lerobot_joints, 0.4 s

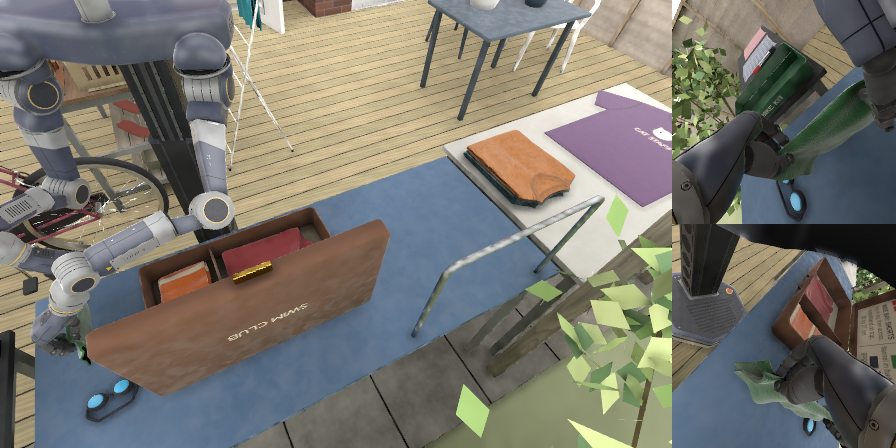R joints 32 19 -26 98 42 -115 -107, 403 -194 947, 25 -6 -97, -38 91 -16, 1, tips 14 36 125, 19 55 125, 2 49 126, -12 47 122, -28 86 110. L joints -5 53 -56 57 47 -56 -22, 555 -132 945, 12 5 -99, -38 92 0, 0, tips 16 -40 124, 22 -55 125, 3 -49 126, -13 -47 122, -27 -49 109. Torso joints 693. Base. Camera 897 463 1806, -61 5 -79, 5 100 2
{"right_j1.pos": 32.4, "right_j2.pos": 18.8, "right_j3.pos": -25.6, "right_j4.pos": 98.3, "right_j5.pos": 41.9, "right_j6.pos": -115.4, "right_j7.pos": -107.1, "right_grip.pos": 1, "right_thumb_x.pos": 13.9, "right_thumb_y.pos": 35.9, "right_thumb_z.pos": 124.6, "right_index_x.pos": 19.2, "right_index_y.pos": 55.0, "right_index_z.pos": 124.6, "right_middle_x.pos": 2.0, "right_middle_y.pos": 49.1, "right_middle_z.pos": 126.3, "right_ring_x.pos": -12.5, "right_ring_y.pos": 46.9, "right_ring_z.pos": 121.9, "right_little_x.pos": -27.9, "right_little_y.pos": 86.0, "right_little_z.pos": 110.2, "left_j1.pos": -5.4, "left_j2.pos": 53.0, "left_j3.pos": -55.8, "left_j4.pos": 57.2, "left_j5.pos": 47.2, "left_j6.pos": -55.7, "left_j7.pos": -22.4, "left_grip.pos": 0, "left_thumb_x.pos": 16.3, "left_thumb_y.pos": -39.8, "left_thumb_z.pos": 123.8, "left_index_x.pos": 21.6, "left_index_y.pos": -55.1, "left_index_z.pos": 124.6, "left_middle_x.pos": 2.6, "left_middle_y.pos": -49.2, "left_middle_z.pos": 126.5, "left_ring_x.pos": -12.5, "left_ring_y.pos": -46.9, "left_ring_z.pos": 122.0, "left_little_x.pos": -27.1, "left_little_y.pos": -49.2, "left_little_z.pos": 109.3, "t1.pos": 693.5, "forward.pos": 0.0, "left.pos": 0.0, "turn_left.pos": 0.0}

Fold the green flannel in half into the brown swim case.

{"right_j1.pos": 34.0, "right_j2.pos": 24.8, "right_j3.pos": -35.6, "right_j4.pos": 102.8, "right_j5.pos": 48.4, "right_j6.pos": -115.4, "right_j7.pos": -94.3, "right_grip.pos": 0, "right_thumb_x.pos": 21.2, "right_thumb_y.pos": 78.6, "right_thumb_z.pos": 100.1, "right_index_x.pos": 19.9, "right_index_y.pos": 35.3, "right_index_z.pos": 114.8, "right_middle_x.pos": 5.3, "right_middle_y.pos": 35.4, "right_middle_z.pos": 118.3, "right_ring_x.pos": -12.5, "right_ring_y.pos": 47.2, "right_ring_z.pos": 121.9, "right_little_x.pos": -27.7, "right_little_y.pos": 87.2, "right_little_z.pos": 110.0, "left_j1.pos": 1.0, "left_j2.pos": 54.7, "left_j3.pos": -56.8, "left_j4.pos": 65.2, "left_j5.pos": 48.6, "left_j6.pos": -62.1, "left_j7.pos": -21.3, "left_grip.pos": 0, "left_thumb_x.pos": 21.1, "left_thumb_y.pos": -79.8, "left_thumb_z.pos": 99.8, "left_index_x.pos": 19.8, "left_index_y.pos": -34.6, "left_index_z.pos": 115.2, "left_middle_x.pos": 5.8, "left_middle_y.pos": -34.7, "left_middle_z.pos": 117.6, "left_ring_x.pos": -12.5, "left_ring_y.pos": -46.9, "left_ring_z.pos": 122.0, "left_little_x.pos": -27.5, "left_little_y.pos": -49.9, "left_little_z.pos": 109.3, "t1.pos": 693.5, "forward.pos": -0.1, "left.pos": 0.1, "turn_left.pos": 0.0}
